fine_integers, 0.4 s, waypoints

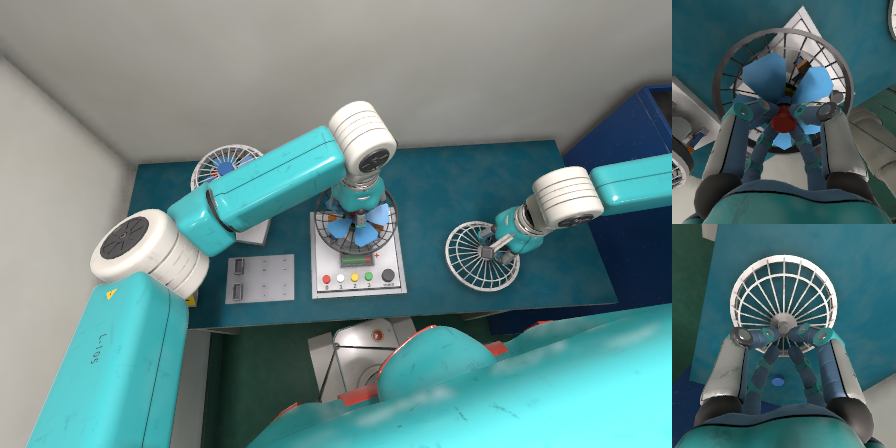R 268 -272 82, 0 0 -100, 88 -47 0, 19, tips 0 -16 123, 16 0 123, 0 16 123, -16 0 123. L 395 -7 161, 0 -2 -100, -18 -98 2, 18, tips 0 16 122, 16 0 121, 0 -16 121, -15 0 121. Base. Camera 168 91 694, 37 -9 -93, -29 -96 -2
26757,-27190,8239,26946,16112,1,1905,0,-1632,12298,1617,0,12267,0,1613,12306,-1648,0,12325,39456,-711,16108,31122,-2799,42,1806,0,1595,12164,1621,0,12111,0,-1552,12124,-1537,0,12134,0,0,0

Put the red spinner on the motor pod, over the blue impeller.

26750,-27188,8254,26945,16112,4,1910,0,-1640,12298,1652,0,12281,0,1647,12320,-1657,0,12309,39451,-709,16081,30498,-7707,-112,298,0,-806,10564,-1660,0,9532,0,1749,9624,1578,0,9916,1,0,5
